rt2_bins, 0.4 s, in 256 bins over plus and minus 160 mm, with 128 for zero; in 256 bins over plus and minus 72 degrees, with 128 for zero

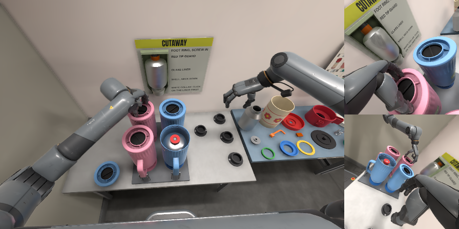R 541 -313 379, 0 0 -100, 20 98 0, 60, tips 17 8 124, 27 85 125, 6 85 125, -13 40 67. L 598 125 320, -2 1 -100, -93 37 2, 74, tips 16 1 124, 27 -89 125, 6 -90 125, -13 -40 66. Base. Camera 122 -5 869, 61 -3 -79, -5 -100 0

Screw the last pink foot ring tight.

0 128 128 128 128 128 128 95 128 128 128 128 128 128 128 128 128 128 128 128 128 129 127 128 128 45 62 127 135 127 128 124 128 128 124 128 128 128 130 128 128 128
